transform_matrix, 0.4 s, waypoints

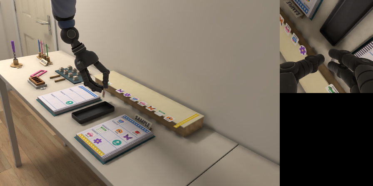R 831 -104 37, 39 -35 -85, -63 57 -53, 7, tips 0 -15 177, 15 14 178, -15 14 178. Camera 380 -1062 530, 51 74 -44, 84 -55 5
matrix: -0.670 -0.629 0.395 0.831 -0.742 0.574 -0.346 -0.104 -0.009 -0.525 -0.851 0.037; gripper: 0.007; thumb: 0.000 -0.015 0.177; index: 0.015 0.014 0.178; middle: -0.015 0.014 0.178

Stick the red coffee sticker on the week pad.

matrix: -0.669 -0.641 0.376 0.787 -0.743 0.582 -0.331 -0.063 -0.007 -0.501 -0.866 0.023; thumb: 0.000 -0.016 0.177; index: 0.015 0.014 0.179
